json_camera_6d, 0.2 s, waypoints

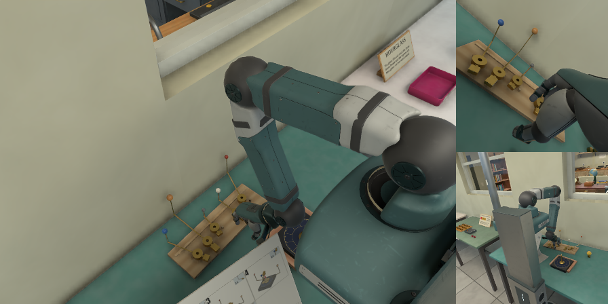R 53 229 1123, -4 66 75, -70 -55 45, 34, tips 15 13 124, 15 81 125, 6 44 74. Base. Camera 1062, -3 -67 -74
{"arm": {"position": [0.053, 0.229, 1.123], "rotation": [-0.713, 0.506, -0.486, -0.700, -0.553, 0.452], "gripper": 0.034, "thumb": [0.015, 0.013, 0.124], "index": [0.015, 0.081, 0.125], "middle": [0.006, 0.044, 0.074]}, "base": [0.000, 0.000, 0.000]}

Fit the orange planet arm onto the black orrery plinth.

{"arm": {"position": [0.032, 0.232, 1.123], "rotation": [-0.606, 0.621, -0.497, -0.795, -0.484, 0.365], "gripper": 0.034, "thumb": [0.015, 0.013, 0.124], "index": [0.015, 0.081, 0.125], "middle": [0.006, 0.044, 0.074]}, "base": [0.000, 0.000, 0.000]}
